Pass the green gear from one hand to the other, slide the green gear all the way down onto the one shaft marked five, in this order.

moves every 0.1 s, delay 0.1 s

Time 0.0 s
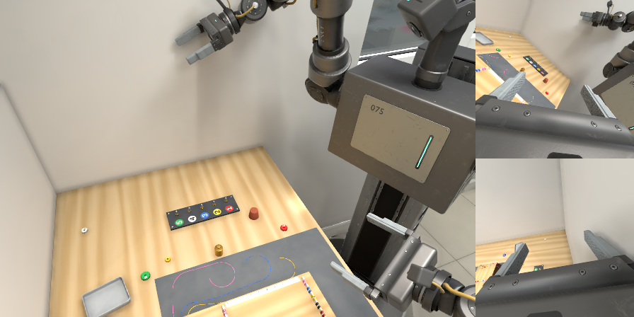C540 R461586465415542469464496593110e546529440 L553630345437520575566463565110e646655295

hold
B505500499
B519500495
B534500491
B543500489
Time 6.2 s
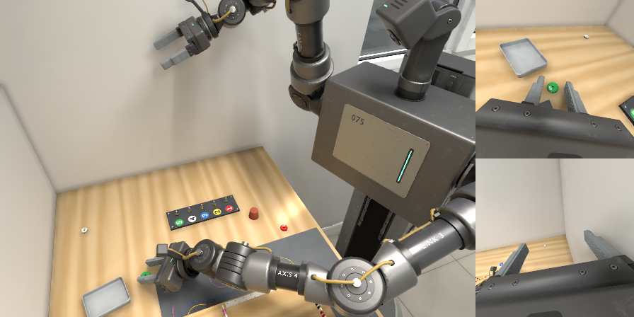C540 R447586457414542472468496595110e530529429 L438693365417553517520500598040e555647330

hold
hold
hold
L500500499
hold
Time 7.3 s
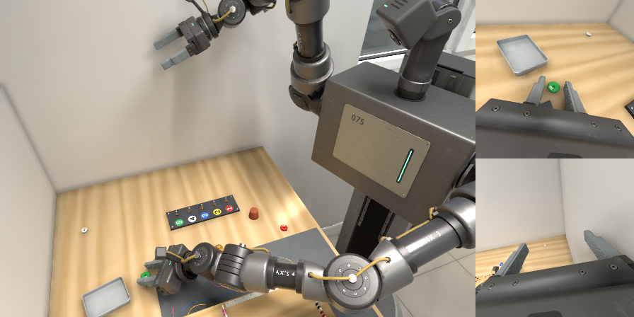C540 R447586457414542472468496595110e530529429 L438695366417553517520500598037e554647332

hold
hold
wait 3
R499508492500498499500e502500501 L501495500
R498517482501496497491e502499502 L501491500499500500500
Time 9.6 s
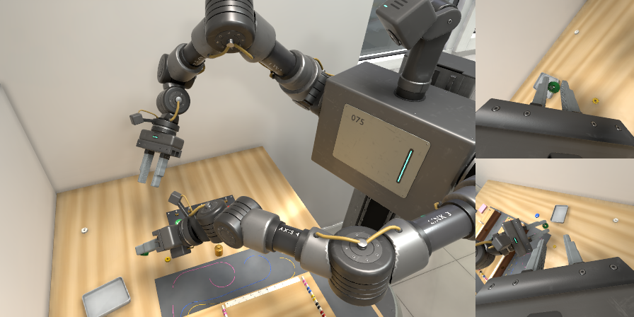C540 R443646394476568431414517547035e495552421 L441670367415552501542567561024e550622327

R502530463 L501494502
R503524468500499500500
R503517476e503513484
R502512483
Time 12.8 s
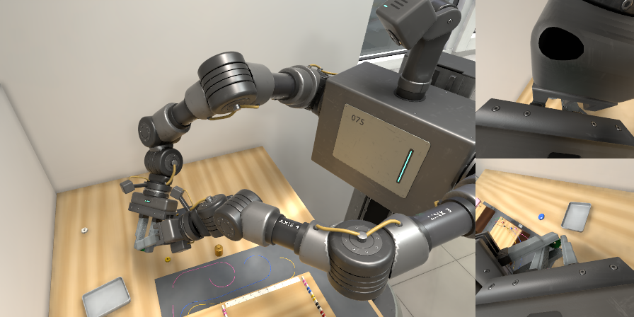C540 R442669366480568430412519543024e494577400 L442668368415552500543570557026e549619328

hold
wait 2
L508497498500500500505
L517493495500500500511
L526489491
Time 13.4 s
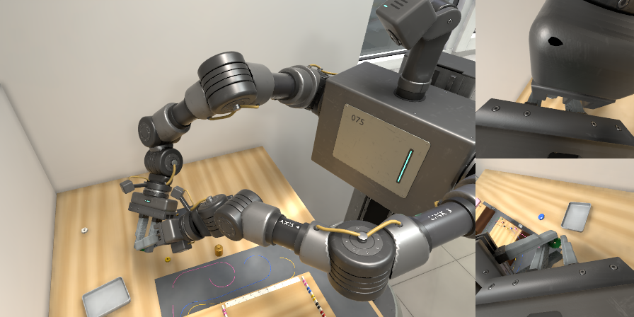C540 R442669366480568430412519543024e494577400 L443668368415552500543570557034e550619327

R502500502501499500500 L532488490500500500516
R503500512505496502500 L537486488
R504501524510492505500 L540485487500500500506
R506502535516486508500 L538485487
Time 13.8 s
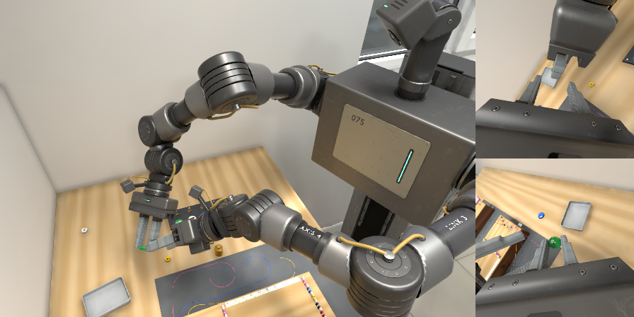C540 R443670368481570431411517542024e494576400 L455663364415552500543570557052e556615316

R507503540521482510500 L533487489
R507503541523479510500 L525490492
R507503539523478508500 L518493494
R507503538522477506500 L510497497
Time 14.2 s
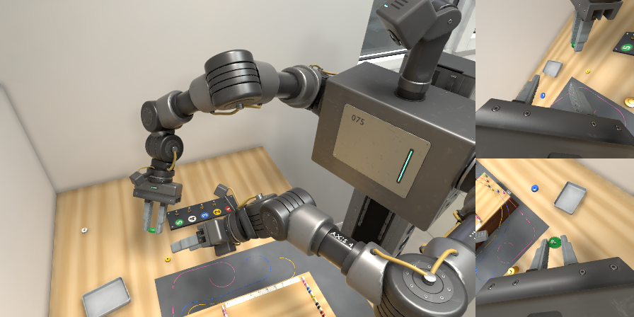C540 R445671383485583447403497522024e497575399 L468658360414552500543570557058e563612306

R506504538522476505500 L504499498500500500503
R506505538522475504500e506504493
R506506539522475502500
R507507541521475500500
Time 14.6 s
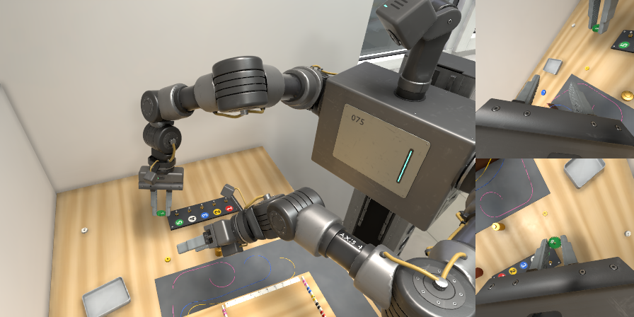C540 R448672398492595470402488487024e500575396 L471657359414552500543570557061e564611304

R507510542519475499500
R506517538516479498500
R505522530512485498500
R503522518507492499500
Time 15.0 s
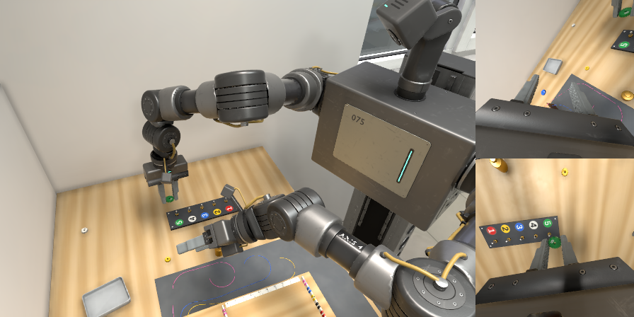C540 R450676414498600494412496453024e501581393 L471657359414552500543570557061e564611304

R501517507
R501510501
R501504500500500500500
hold
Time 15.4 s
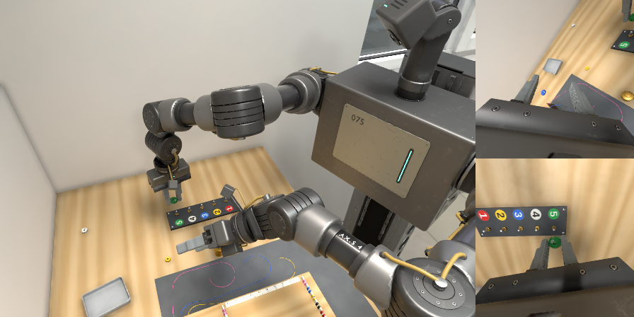C540 R451683419500600500415500447024e499587391 L471657359414552500543570557061e564611304

hold
hold
hold
R500499500
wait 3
R501503498
R502506496500501499500
R502509495500502498500
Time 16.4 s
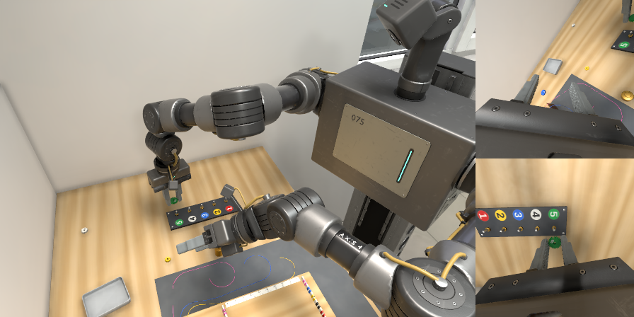C540 R451684418500600500415500447024e499587391 L471657359414552500543570557061e564611304

R502511495500503498500
R502512496
R502511497
R501509498
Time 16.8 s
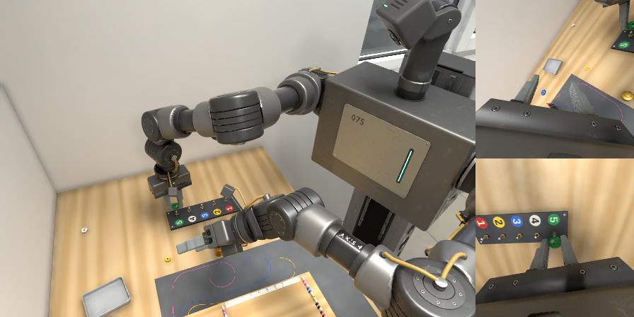C540 R452688417502600500414502449024e498590391 L471657359414552500543570557061e564611304

R501507499
R500505500
R500504500
R500504500
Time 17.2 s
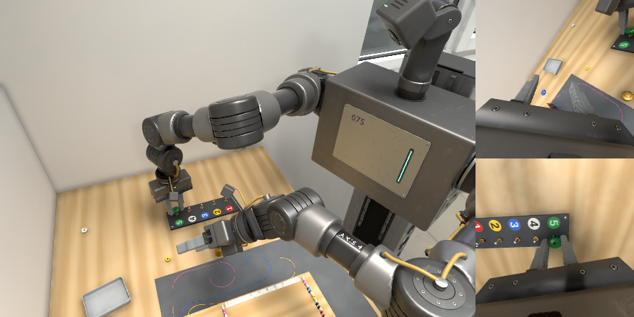C540 R452691416502600500414502449024e498593390 L471657359414552500543570557061e564611304

R500504500
R500503500e499500501
Re499497502
hold
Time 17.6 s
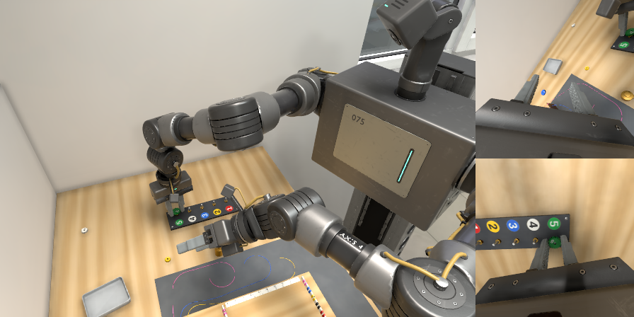C540 R453693416502600500414502449024e498594390 L471657359414552500543570557061e564611304

hold
hold
R500503500
R500506500
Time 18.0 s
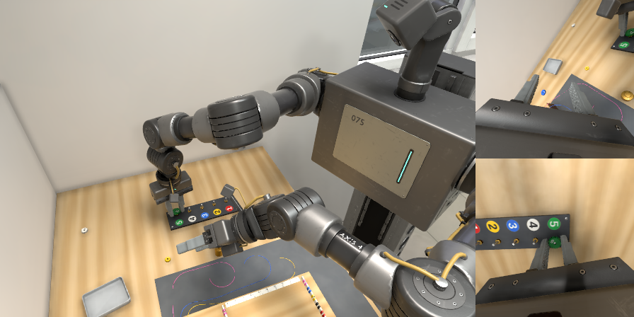C540 R453693416502600500414502449024e498593391 L471657359414552500543570557061e564611304

R500507500
R500506500
hold
hold
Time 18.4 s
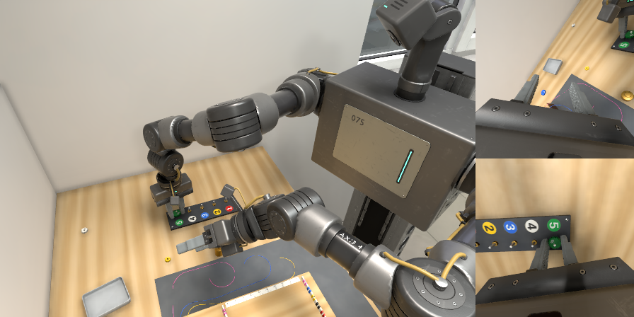C540 R453695416502600500414502449024e497594390 L471657359414552500543570557061e564611304

hold
R500502500500500500510
hold
hold
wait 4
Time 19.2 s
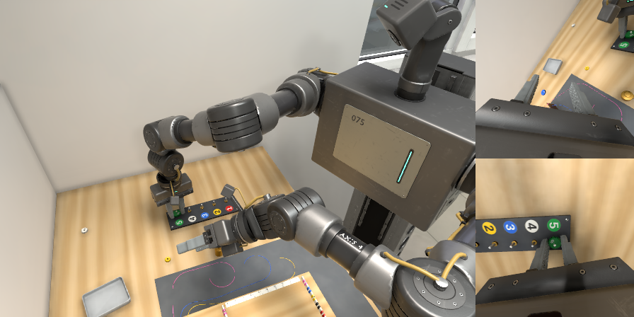C540 R453695416502600500414502449024e497595390 L471657359414552500543570557061e564611304

hold
R500498500
R500490500
R500480501500500500524
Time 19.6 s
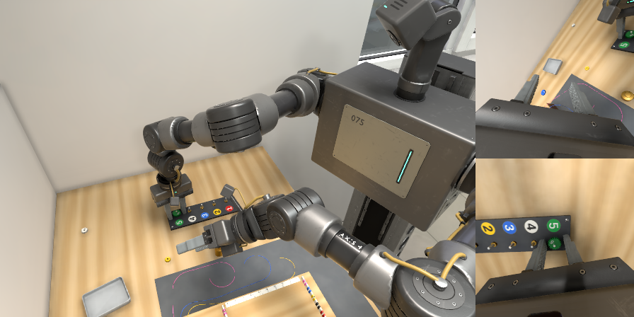C540 R453695416502600500414502449034e497595390 L471657359414552500543570557061e564611304

R503468502
R508461503500500500536
R515460506
R519463509e517471500
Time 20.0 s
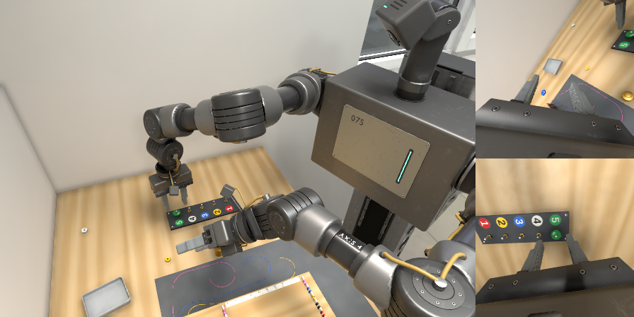C540 R454684417502600500414501449052e501587390 L471657359414552500543570557061e564611304

R518470509e515470503
R515478508e512472506
R509488505e507483505
hold
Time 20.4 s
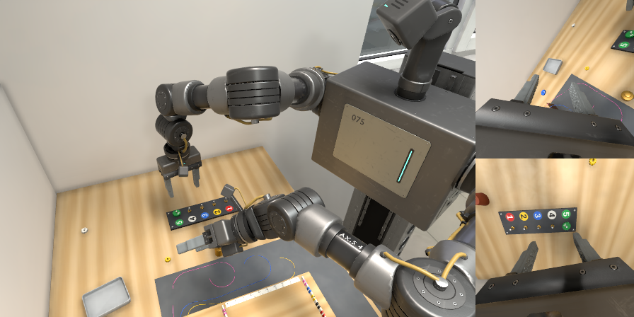C540 R461671420501600500414501449070e507576391 L471657359414552500543570557061e564611304

hold
hold
hold
hold
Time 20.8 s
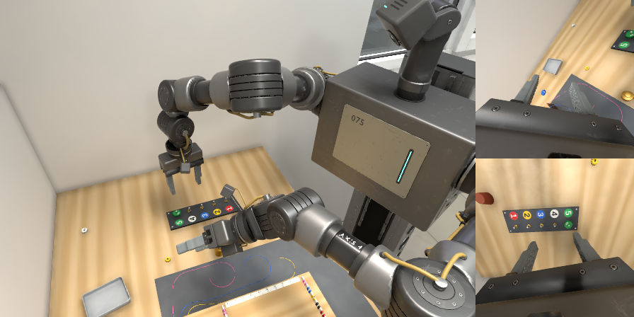C540 R461670421502600500414502449070e508574392 L471657359414552500543570557061e564611304

hold
hold
hold
hold
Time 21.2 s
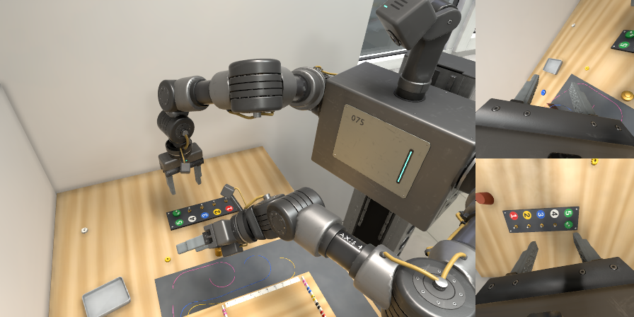C540 R461670421502600500414502449070e508574392 L471657359414552500543570557061e564611304

hold
hold
hold
hold
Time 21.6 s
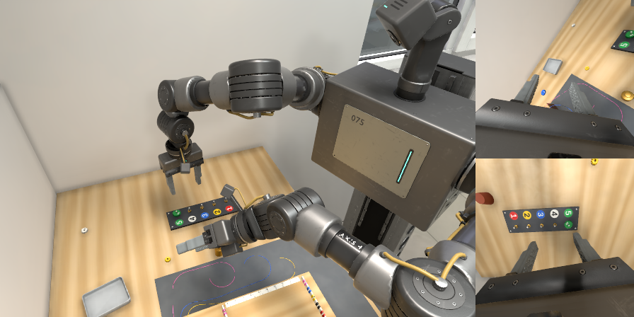C540 R461670421502600500414502449070e507574392 L471657359414552500543570557061e564611304

done
